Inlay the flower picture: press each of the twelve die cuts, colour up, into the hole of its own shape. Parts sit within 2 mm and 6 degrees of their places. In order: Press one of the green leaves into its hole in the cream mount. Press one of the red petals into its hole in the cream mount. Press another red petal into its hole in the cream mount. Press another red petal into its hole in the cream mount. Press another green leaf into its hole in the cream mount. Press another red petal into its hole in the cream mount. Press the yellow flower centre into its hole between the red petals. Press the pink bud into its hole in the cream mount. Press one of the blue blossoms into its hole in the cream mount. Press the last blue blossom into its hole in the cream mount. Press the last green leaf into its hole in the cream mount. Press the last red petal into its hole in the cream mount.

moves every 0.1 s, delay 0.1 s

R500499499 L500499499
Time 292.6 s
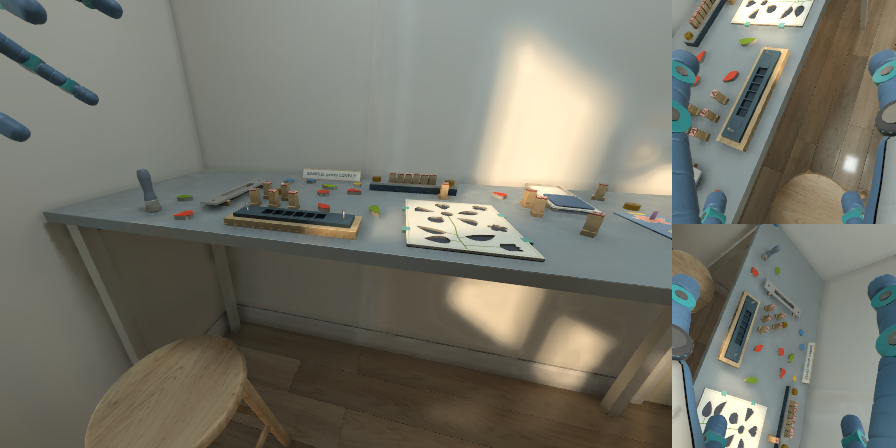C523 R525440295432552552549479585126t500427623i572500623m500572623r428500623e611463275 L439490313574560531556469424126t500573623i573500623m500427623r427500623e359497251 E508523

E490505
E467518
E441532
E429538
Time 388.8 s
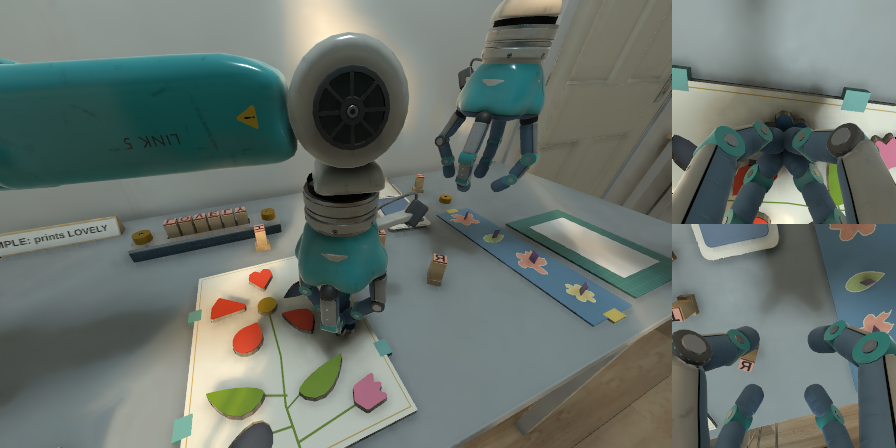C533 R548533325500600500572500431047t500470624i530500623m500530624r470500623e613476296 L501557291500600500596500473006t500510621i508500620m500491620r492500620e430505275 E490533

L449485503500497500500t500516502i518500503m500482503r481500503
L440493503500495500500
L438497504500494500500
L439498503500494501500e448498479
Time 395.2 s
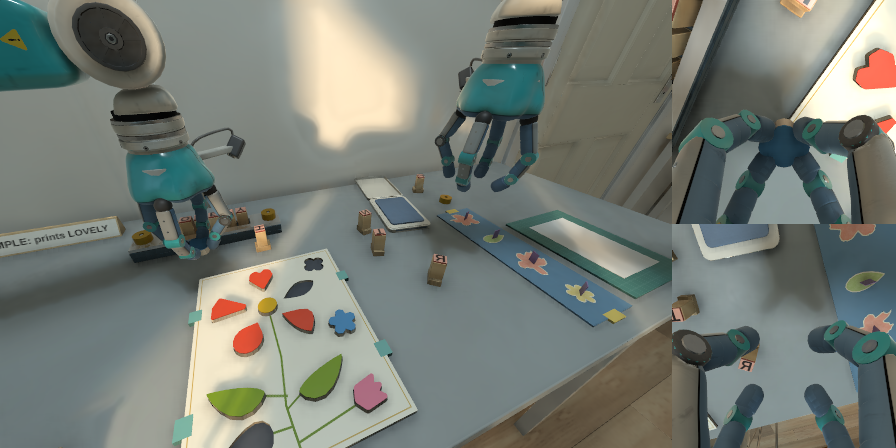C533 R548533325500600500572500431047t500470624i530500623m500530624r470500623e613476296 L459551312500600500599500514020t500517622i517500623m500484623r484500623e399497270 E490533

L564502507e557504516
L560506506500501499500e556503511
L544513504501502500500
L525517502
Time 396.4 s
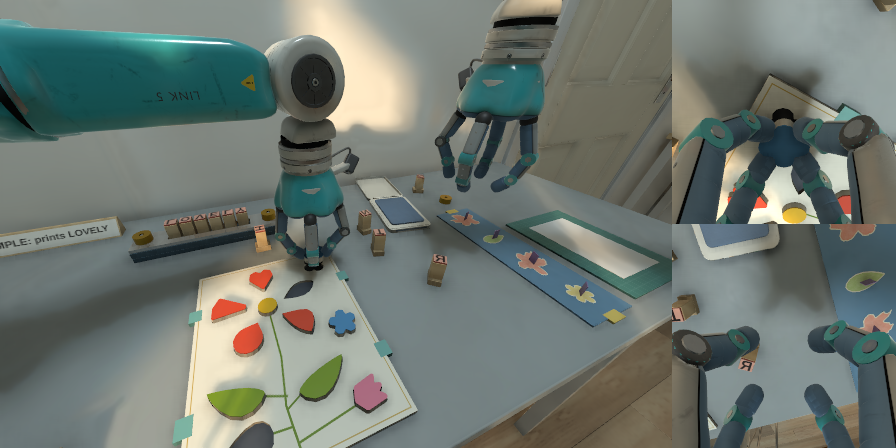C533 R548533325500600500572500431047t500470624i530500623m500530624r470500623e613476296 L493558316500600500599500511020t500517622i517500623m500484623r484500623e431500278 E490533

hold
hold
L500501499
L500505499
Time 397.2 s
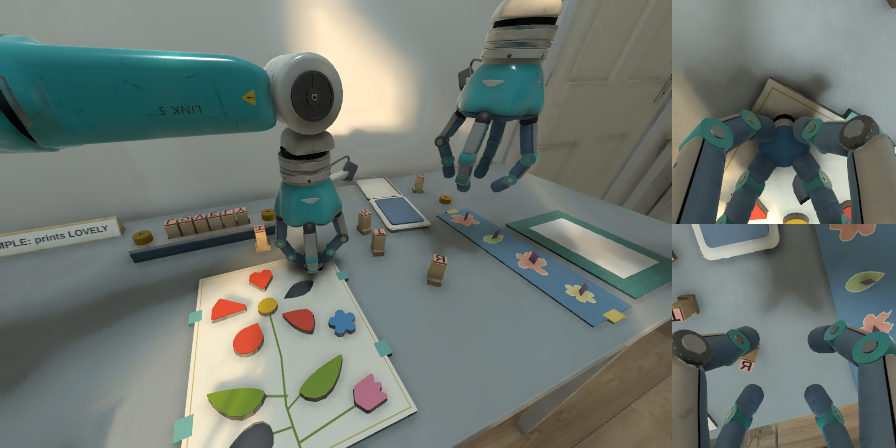C533 R548533325500600500572500431047t500470624i530500623m500530624r470500623e613476296 L492561316500600500599500511020t500517622i517500623m500484623r484500623e431501277 E490533

hold
hold
Lt500496498i493500497m500507497r508500496
L500499499t500501500i499500500m500501500r501500500
Lt500501500i501500500m500499500r499500500
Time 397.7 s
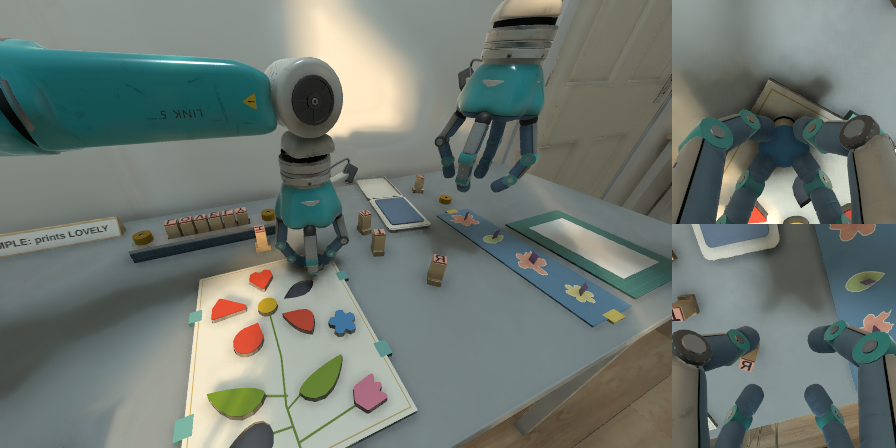C533 R548533325500600500572500431047t500470624i530500623m500530624r470500623e613476296 L492562316500600500599500511021t500518622i518500623m500483623r483500623e432501277 E490533

Lt500502500i502500500m500497500r497500500
Lt500502500i502500500
L500497500
L500491500i501500500
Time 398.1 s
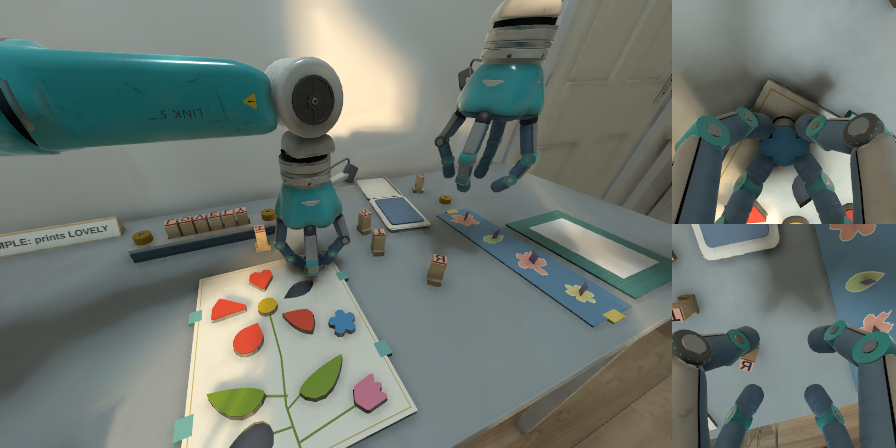C533 R548533325500600500572500431047t500470624i530500623m500530624r470500623e613476296 L492561316500600500599500511026t500520623i520500623m500481623r481500623e432501277 E490533

L500486499t500499500
L500489499t500499500i501500500m500498500r498500500
Lt500501500
Li501500500
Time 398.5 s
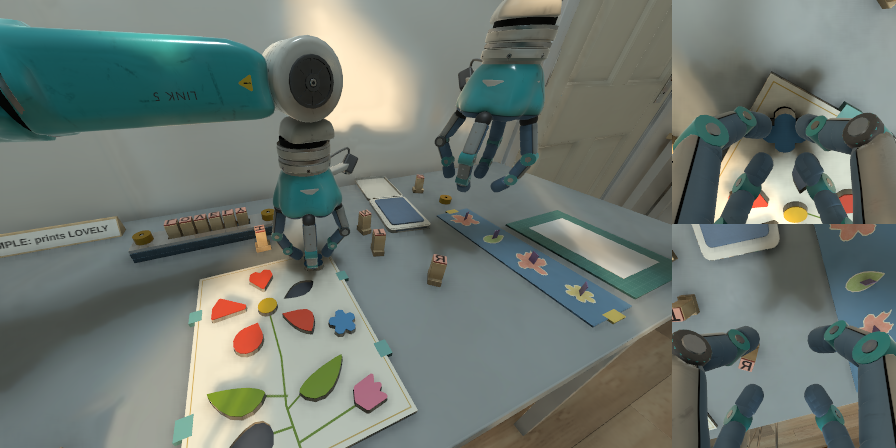C533 R548533325500600500572500431047t500470624i530500623m500530624r470500623e613476296 L492558316500600500599500511028t500520623i521500623m500479623r479500623e431500278 E490533

hold
Li501500500
hold
L501498499
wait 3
L501498499t500493501i492500500m500508500r509500500
Lt500489501i488500500m500512500r512500500
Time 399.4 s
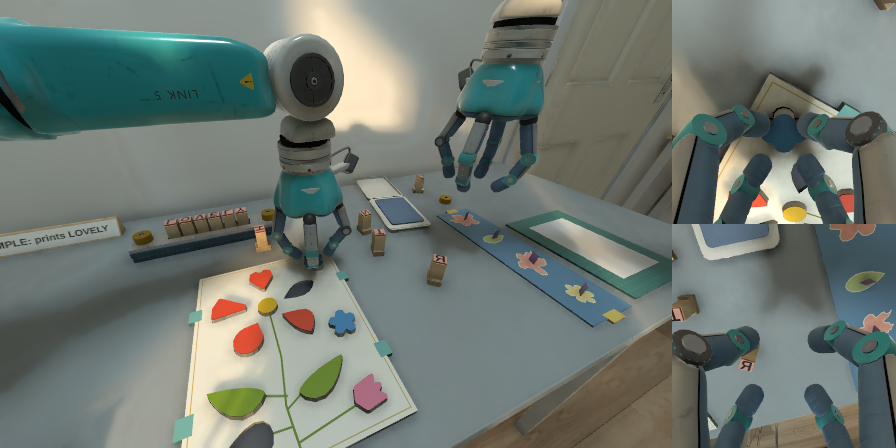C533 R548533325500600500572500431047t500470624i530500623m500530624r470500623e613476296 L493558316500600500599500511026t500520623i520500623m500480623r480500623e431500278 E490533

Lt500493500i493500500m500507500r507500500
Lt500495498i492500497m500508497r508500497
Lt500497500i496500500m500503500r503500500
Lt500496499i495500498m500505498r505500498
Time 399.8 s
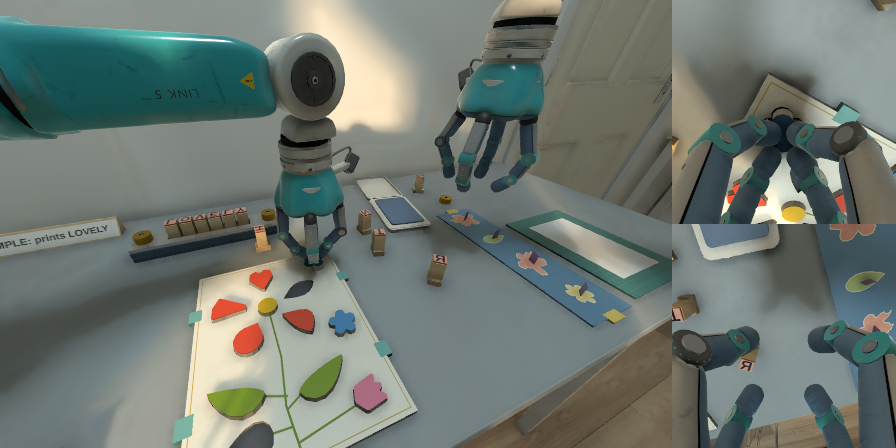C533 R548533325500600500572500431047t500470624i530500623m500530624r470500623e613476296 L493558316500600500599500511008t500511623i510500622m500490622r490500622e431500278 E490533

L500500499t500494497i491500496m500509496r509500496
L500503499t500499499i498500499m500502499r502500499
L500507499t500501501i502500501m500498501r498500501
L500509499i502500502m500498502
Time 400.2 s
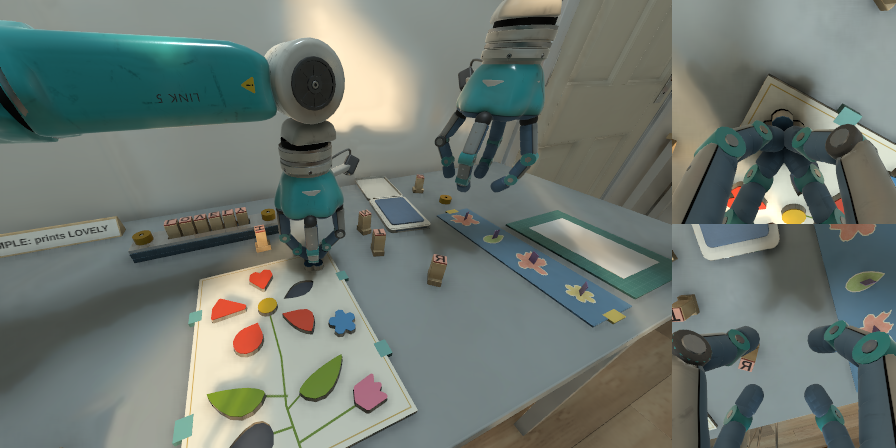C533 R548533325500600500572500431047t500470624i530500623m500530624r470500623e613476296 L493559316500600500599500511004t500509622i508500622m500491622r491500622e431500277 E490533

L500508499m500499501r499500501
L499508499r499500501
L499508499t500501501m500499501r499500501
Li502500501
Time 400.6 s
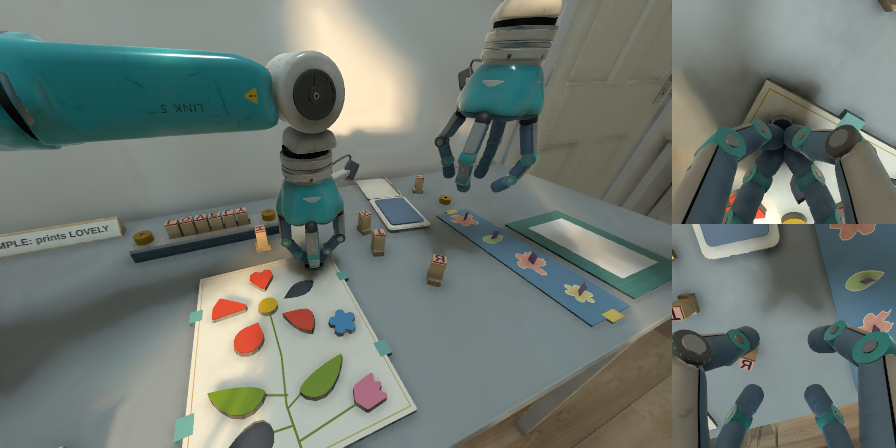C533 R548533325500600500572500431047t500470624i530500623m500530624r470500623e613476297 L493560317501600501599499511004t500509623i509500622m500491622r491500622e432501278 E490533

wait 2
L499501499t500512501i512500501m500489501r488500501
L499494499499499501500t500522501i523500501m500478501r477500501
L499483499500492500500t500531499i534500499m500466499r466500499
L500473498500483500500t500522499i524500499m500476499r477500499
